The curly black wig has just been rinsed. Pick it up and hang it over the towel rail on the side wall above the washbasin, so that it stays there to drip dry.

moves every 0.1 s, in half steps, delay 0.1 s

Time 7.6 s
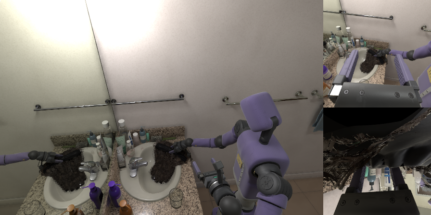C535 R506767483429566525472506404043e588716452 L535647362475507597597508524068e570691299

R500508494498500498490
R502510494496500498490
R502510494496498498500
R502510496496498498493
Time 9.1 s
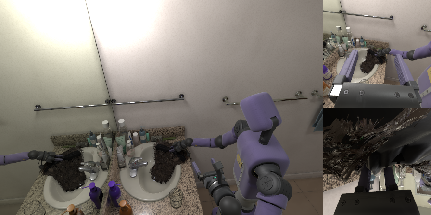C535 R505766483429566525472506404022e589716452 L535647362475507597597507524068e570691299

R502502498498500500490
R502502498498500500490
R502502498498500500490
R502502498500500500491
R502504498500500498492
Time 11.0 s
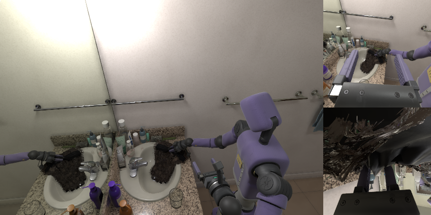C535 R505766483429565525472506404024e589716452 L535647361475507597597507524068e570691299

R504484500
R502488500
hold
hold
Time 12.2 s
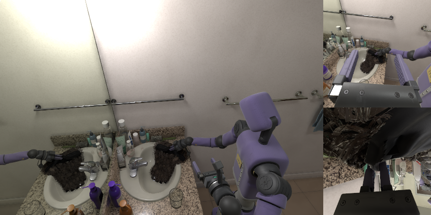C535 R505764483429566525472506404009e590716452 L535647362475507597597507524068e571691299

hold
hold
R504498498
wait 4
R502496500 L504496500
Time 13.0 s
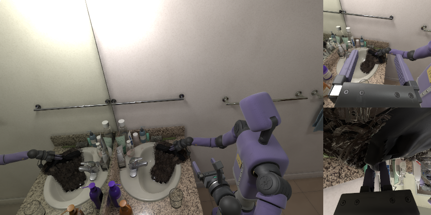C535 R505764483429566525472506404009e590716452 L535647362475507597597507524068e571691299

R502488500e494488500 L504490500e502488498
R502478500e494476500 L504480498e504476496
R502468498e494466500 L504470498e504466498
R502458498e496460500 L504462500e502458498
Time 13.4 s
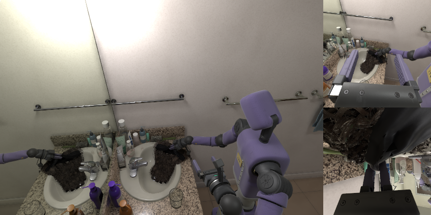C535 R505760483429566525472506404009e590714453 L535643362475507597597508524068e571688298

R502450498e498458500 L502452500e500450496
R504448500e500458500 L502448498e498446496
R504454500e498458498 L504454498e500454498
R502458498e494458498 L504460500e500458500
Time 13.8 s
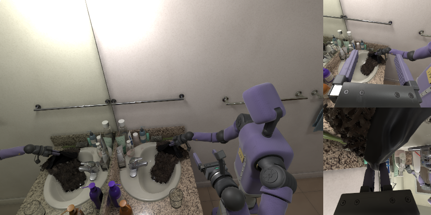C535 R505750483429566525472506404009e590705453 L535633362475507597597507524068e572677297

R502458498e494458498 L504460500e500460500
R502456500e496458500 L504458498e500458500
R502458500e496458500 L504460498e500460500
R504462498e494460498 L502464500e502462500
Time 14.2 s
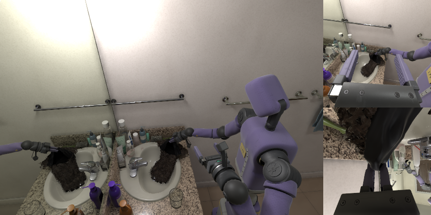C535 R505741483429566525472506404009e590696453 L535624362475507597597507524068e572668297

R504460498e496458498 L502462500e500460500
R502458500e494458500 L504460500e500460500
R502456500e494458500 L504458500e498458500
R504458498e494458498 L504460498e500460500
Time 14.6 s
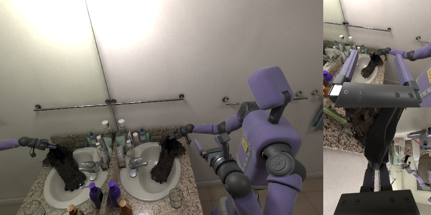C535 R505732483429566525472506404009e590687453 L535616362475507597597507524068e573659296

R504458498e494456498 L504460498e500460500
R504456500e494456500 L504458500e500456500
R502456500e494456500 L504458500e500456500
R502456498e494458500 L504458498e498458500
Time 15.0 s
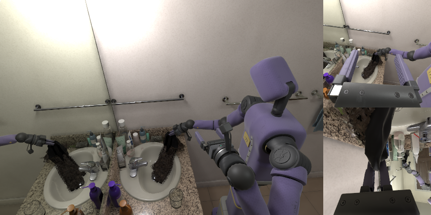C535 R505723483429566525472506404009e590678453 L535606362476507597597507524068e573649296

R504458498e496460498 L502462498e500460500
R504458500e496460498 L502462498e500460500
R504460500e494458500 L504462498e500460500
R504460498e494458500 L504460500e500460500
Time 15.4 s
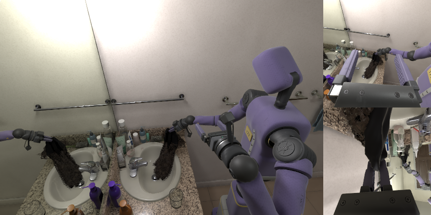C535 R505715483429566525472506404009e590669453 L535598362475507597597507524068e574640295

R504464498e492458498 L504466500e502464500
R502472498e490462496 L504476498e504470500
R502484498e490476498 L504486498e502482500
Re494492500 Le498492500
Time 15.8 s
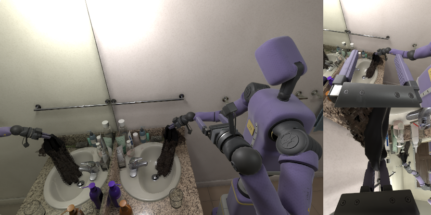C535 R505708483429566525472506404009e590661452 L535591362475507597597507524068e575632295

hold
R504494500
hold
hold
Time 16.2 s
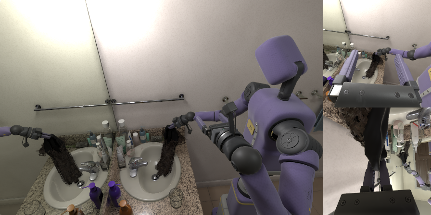C535 R505708483429566525472506404009e590660453 L535591362475507597597507524068e576631295

hold
hold
hold
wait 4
R502482500502498500500
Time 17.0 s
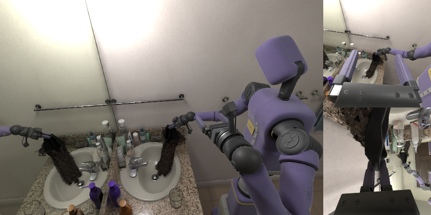C535 R505708483429566525472506404009e590660453 L535591362475507597597507524068e576631295

R502462500508496500500
R500436500514492501500
R500416500518488501500
R500404500522488499500
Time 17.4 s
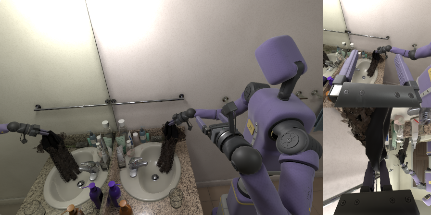C535 R505698483428565526476513404009e592660454 L535591362475507597597507524068e576631295

R498396500524488499500
R498392502524486499500
R498392502524486499500
R498394502526488499500
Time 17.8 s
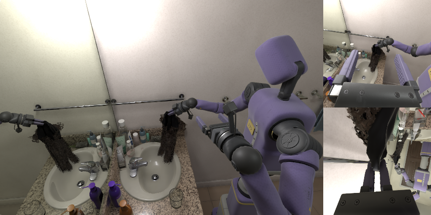C535 R504676484427561530486530406009e595656460 L535591362475507597597507524068e576631295

R498396504526490499500
R500394506528490499500e477468523
R500394506528490499500
R500394506530492501500
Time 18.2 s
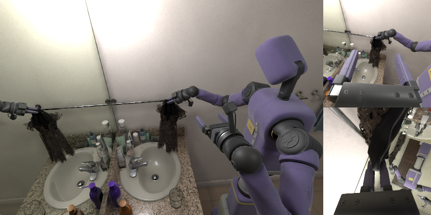C535 R503653485425555536494549413009e592649467 L535591362475507597597507524068e576631295

R500394508532492500500
R503394512532492500500
R503392512534494500500
R503392512536494500500
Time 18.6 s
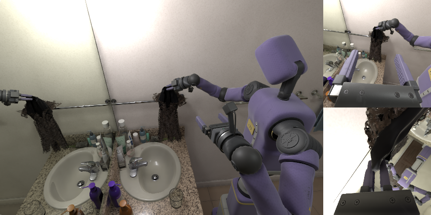C535 R503630487423546544499568427009e587639473 L535591362475507597597507524068e576631295

R503394512536494502500
R503394512536494502500
R502392510536496502500
R502392510536496502500
